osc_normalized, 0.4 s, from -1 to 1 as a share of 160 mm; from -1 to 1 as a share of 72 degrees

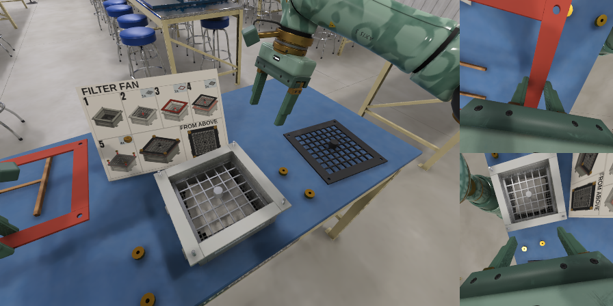R 530 -82 296, -13 22 -97, 87 50 0, 82. L 287 407 177, -1 0 -100, -89 -46 1, 32. Base. Head 0 46. Camera 148 0 552, 69 0 -72, 0 -100 0

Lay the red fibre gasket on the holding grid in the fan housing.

[0.000, 0.000, 0.000, 0.000, 0.000, 0.000, -0.49, 0.045, -0.558, 0.001, 0.002, -0.002, 0.010, 0.99, 0.000, 0.000, 0.000, 0.000, 0.000]
